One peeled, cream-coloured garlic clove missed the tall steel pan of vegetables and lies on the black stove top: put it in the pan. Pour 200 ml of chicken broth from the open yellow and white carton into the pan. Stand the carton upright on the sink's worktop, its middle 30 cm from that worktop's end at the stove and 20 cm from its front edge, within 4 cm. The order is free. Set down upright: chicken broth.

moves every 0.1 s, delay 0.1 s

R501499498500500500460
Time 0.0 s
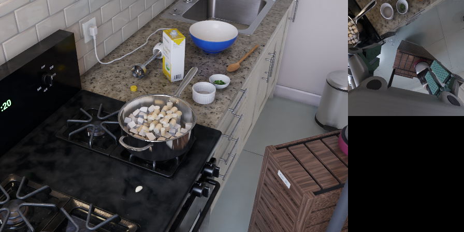C537 R588611553500600500594500535112

R499500496500499501460
R495503492501498501460
R488508484502495502500
R481514475503493504500
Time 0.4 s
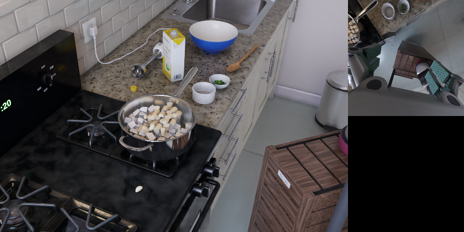C537 R585612550499600501593501538099

R475519468504490506461
R470522462505488507500
R467525458506487507500
R466525457506487508500
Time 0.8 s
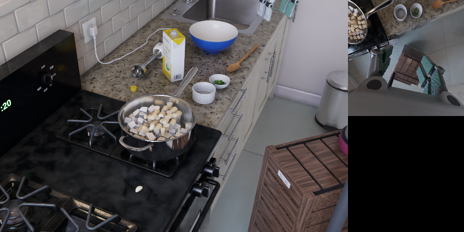C537 R574621536490599508585504552066

R466526457505487508500
R466525457504487508500
R466526457505486508500
R466525457505486508500
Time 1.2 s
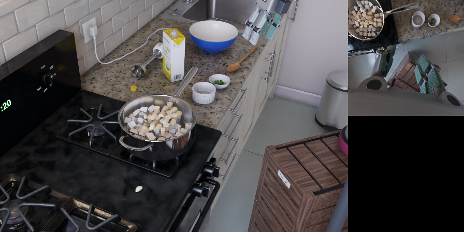C537 R560632520479597512574508567060

R466526457505486508500
R466526457505487508500
R467526457505487509500
R467525457505486509500
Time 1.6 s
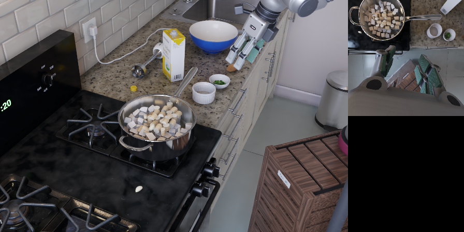C537 R548641505469594515562509578060

R466525457505486508500
R466525457505486508500
R466526457505487508500
R466525457505486508500
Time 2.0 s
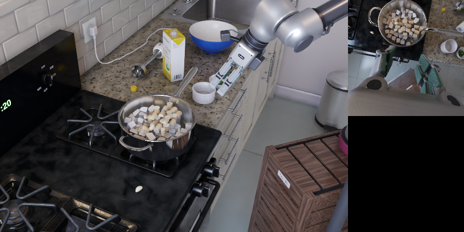C537 R533653486455588514544507590060

R466526457505486508500
R466526457505486508500
R467526457505486508500
R466525457505486508500
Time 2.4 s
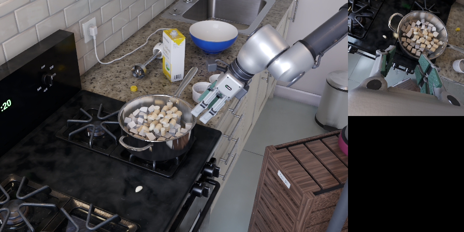C537 R519664469445583512526504597060

R466525457505486508500
R466525458505486508500
R469524460504487508500
R472521464504488507500
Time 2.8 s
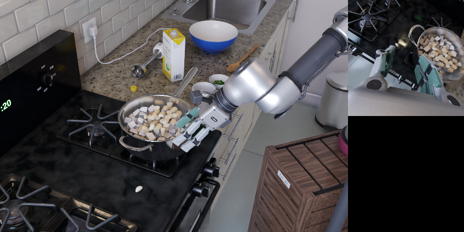C537 R506674453435576507508498600060

R479515472503491506500
R485510481502494504500
R492504490500496503500
hold
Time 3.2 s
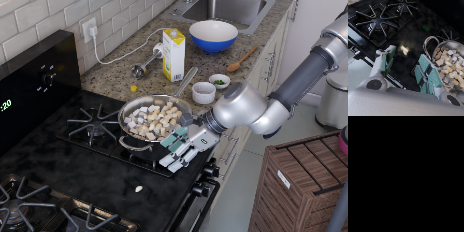C537 R499679444431572503499495600060

hold
R501497499500500500500
R501498499
hold
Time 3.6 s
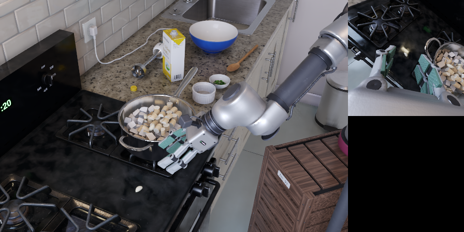C537 R499679444431572502498495600060

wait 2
R502497500
hold
R502497499
R502498499
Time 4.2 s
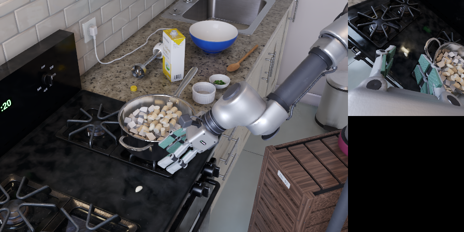C537 R499679444431572502498495600060

hold
hold
R498502498500500502474
R493507495500499505500
R486515492499497508500
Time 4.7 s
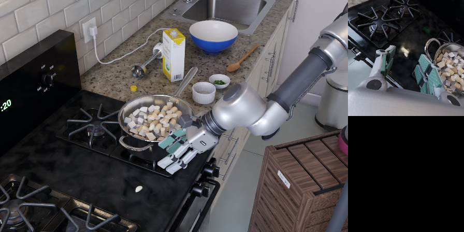C537 R497680444429570502498495600060

R481522490498496511500
R477531493497495512500
R475536499497495511500
R477538509498496507500
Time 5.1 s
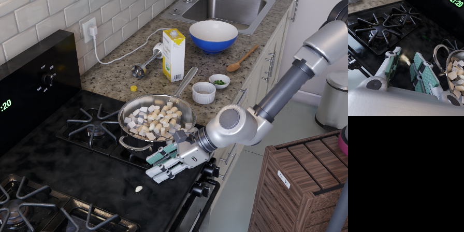C537 R488691441419559497494497600034

R480535516
R485528518499499502500
R488520516499499501500
R493512510
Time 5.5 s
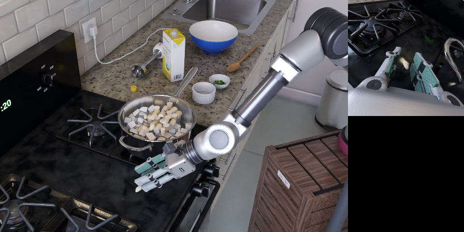C537 R481704447417556495492498600034

R497506506
R500502502
hold
hold
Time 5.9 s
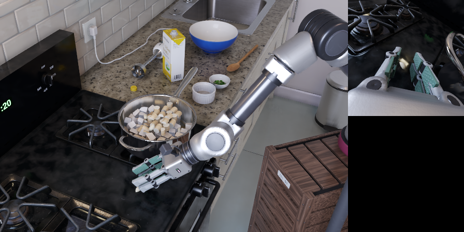C537 R480706449418556494492498600034

hold
hold
hold
R501497499
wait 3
R501499499
R500500499
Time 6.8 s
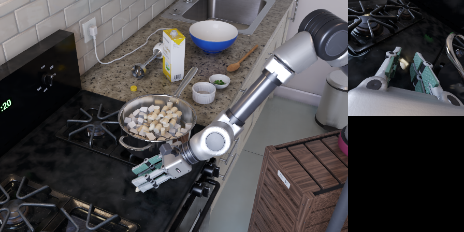C537 R480706449418556494492498600034

R499502499
R498502499
R498502500
R499502500
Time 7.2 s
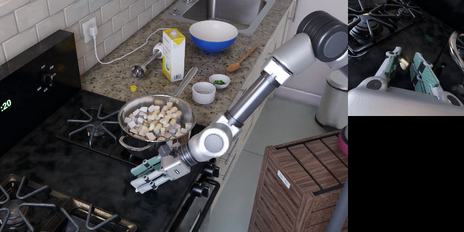C537 R479707449418556494492498600034

R499503500
R498503499
R498503499
R499502499
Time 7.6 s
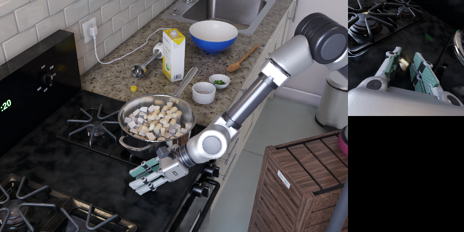C537 R478709449418556494492498600034

R499502500
R499502500
R499502500
R500501499
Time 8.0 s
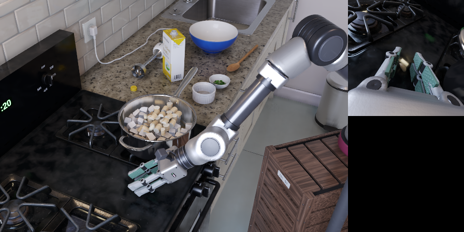C537 R477710449418556494492498600034

R501501499
R502502499
R501498499
hold
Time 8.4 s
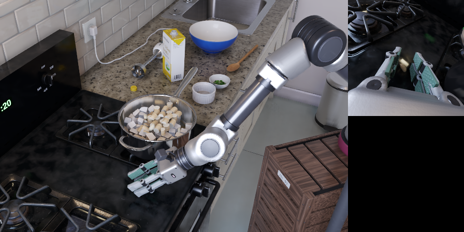C537 R477711449417556494492498600034

hold
R502499500
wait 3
R501498499500500500475
hold
hold
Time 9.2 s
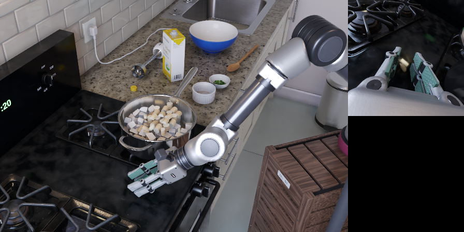C537 R477711449418556494492498600034

hold
hold
hold
R502498500
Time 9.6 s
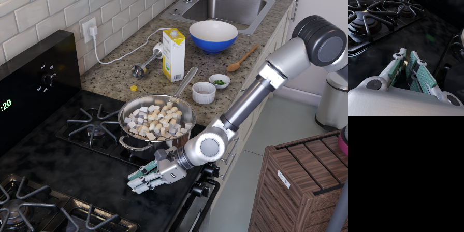C537 R477711449418556494492498600012

hold
R502498500500500500496
R502495499
R504493499
R509490500
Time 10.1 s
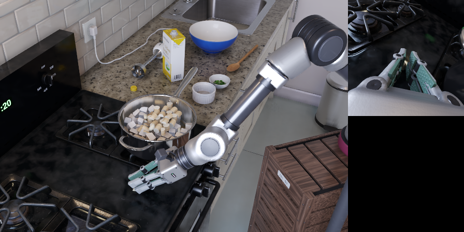C537 R477710449418557494492498600012

R513489500
R514488500
R512492500
R508495500
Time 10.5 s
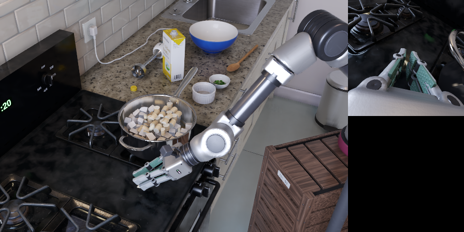C537 R481706449418556494492498600012

hold
hold
hold
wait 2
R501493497
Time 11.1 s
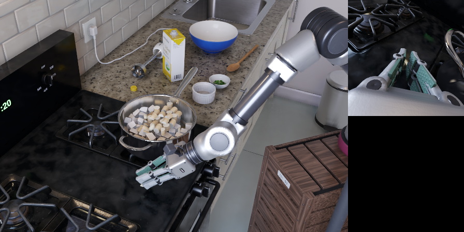C537 R483706449418557494492498600012

R501486493
R500475486
R499465481500501500500
R498454479500502499500
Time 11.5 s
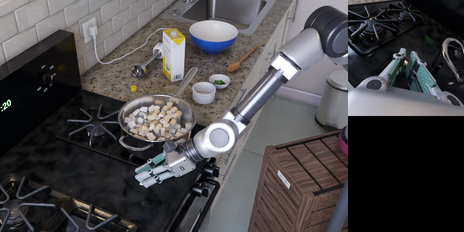C537 R482698445418557494492498600012

R499448481500503498500
R499446487500505497500
R500451496500506496500
R500462511500507495500
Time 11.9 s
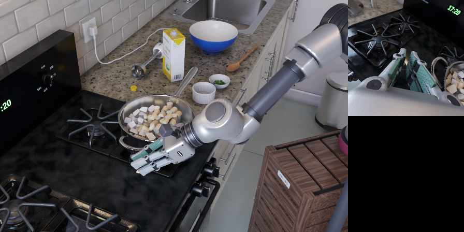C537 R481678440420560498497499600012

R500473527500507495500
R499486543499507495500
R498493553499507495500
R497499558500507495500
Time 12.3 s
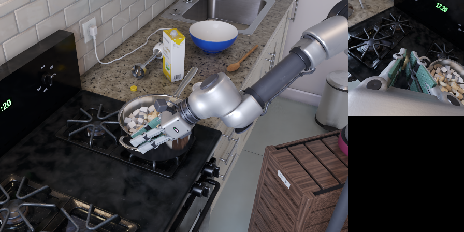C537 R480671455425566504506501600012

R497500559500507495500
R498499559500507495500
R498499557500507495500
R498503553500506495500
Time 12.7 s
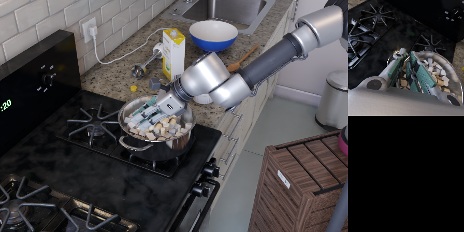C537 R479672478430571510514501599012

R498508547500505496500
R499515538500503497500
R499521529
R499524520
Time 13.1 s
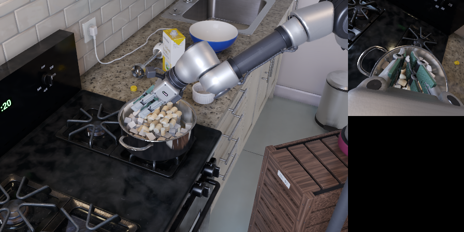C537 R477678494434574512519500598012

R500522514500501500500
R501515509
R501509505500500500520
R501504502
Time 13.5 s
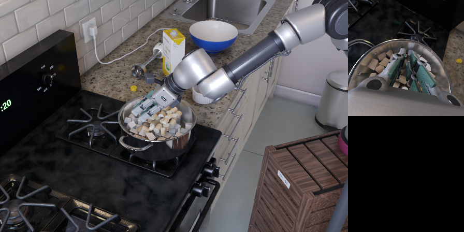C537 R477685499434574513520500598012

hold
R501498500
hold
hold
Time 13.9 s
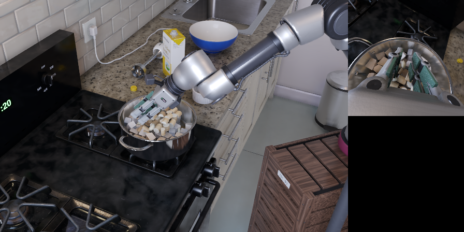C537 R477686499434574513519500598032

R502497499
R502489499
R502479499500500501540
R503464499500500501540
